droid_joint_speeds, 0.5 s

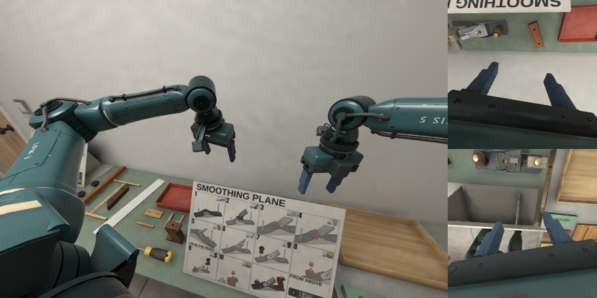R joints 118 14 -115 83 -60 78 28, 483 -34 294, -1 0 -100, 53 -85 -1, 69. L joints 107 62 -89 119 88 -89 58, 449 251 332, 34 0 -94, -2 100 0, 81. Torso joints 497. Base. Camera 108 44 597, 74 42 -53, 49 -87 0

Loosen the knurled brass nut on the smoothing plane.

[-0.13, -0.23, -0.34, -0.40, 0.18, -0.22, 1.73, 0.46, 0.00, 0.00, 0.00, 0.00, 0.00, 0.00, 0.00, 0.26, 0.001, 0.000, 0.000, 0.000]
